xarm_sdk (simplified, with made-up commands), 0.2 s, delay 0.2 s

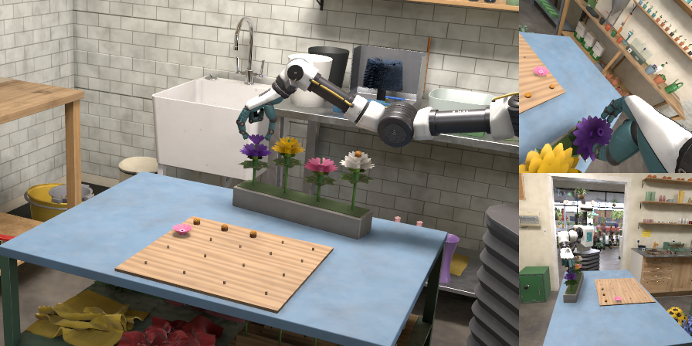R 556 -651 1114, 1 -1 -100, 92 -40 1, 47, tips 15 16 124, 24 78 125, 6 78 125, -10 41 60, -21 40 54. Base. Camera 1245 1324 1702, -32 -89 -32, -95 32 6
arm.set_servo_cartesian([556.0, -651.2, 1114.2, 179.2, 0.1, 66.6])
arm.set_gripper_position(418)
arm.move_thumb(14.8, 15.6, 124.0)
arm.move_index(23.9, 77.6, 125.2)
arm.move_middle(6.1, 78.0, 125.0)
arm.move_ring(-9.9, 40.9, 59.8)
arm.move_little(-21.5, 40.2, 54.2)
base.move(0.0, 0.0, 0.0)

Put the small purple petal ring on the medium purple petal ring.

arm.set_servo_cartesian([557.0, -650.3, 1110.6, 179.2, 0.0, 66.7])
arm.set_gripper_position(290)
arm.move_thumb(14.9, 21.0, 123.4)
arm.move_index(23.0, 74.6, 124.5)
arm.move_middle(6.1, 74.7, 124.4)
arm.move_ring(-10.0, 41.1, 59.5)
arm.move_little(-21.1, 40.2, 54.2)
base.move(-0.1, 0.0, 0.0)
